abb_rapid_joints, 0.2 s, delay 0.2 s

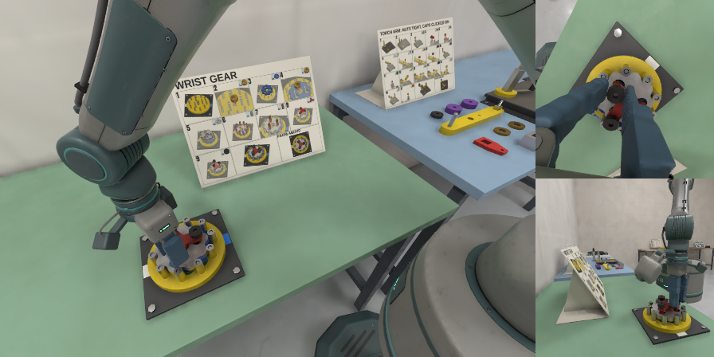R joints -38 43 94 0 43 120, 501 367 78, 0 0 -100, 99 14 0, 27. Torso joints 230. Camera 175 368 499, 57 -45 -69, -65 -76 -4
MoveAbsJ [-37.9,43.1,93.8,0.1,42.6,119.8], vmax, fine, tool0;
g_MoveTo 26.8;
Set_torso [230.0];

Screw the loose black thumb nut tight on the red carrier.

MoveAbsJ [-37.6,42.8,94.3,0.0,42.7,141.1], vmax, fine, tool0;
g_MoveTo 17.4;
